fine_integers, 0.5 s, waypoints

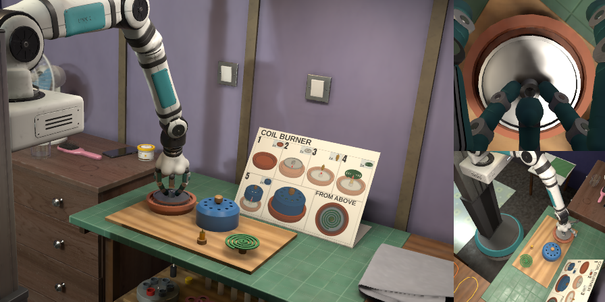R 703 2 70, 26 15 -96, -36 -91 -23, 70, tips 0 -90 147, 86 -28 147, 11 14 151, 13 -17 93, -15 -6 151. Camera -657 -825 693, 87 41 -29, 44 -89 7
70301,212,7011,-28700,5760,-3319,7026,0,-9017,14653,8552,-2784,14665,1100,1389,15081,1269,-1736,9315,-1549,-627,15068

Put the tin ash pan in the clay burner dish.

70342,233,5475,-28681,5747,-3428,5520,0,-8980,14669,8546,-2789,14668,602,934,14821,1275,-1740,9287,-965,-308,14806
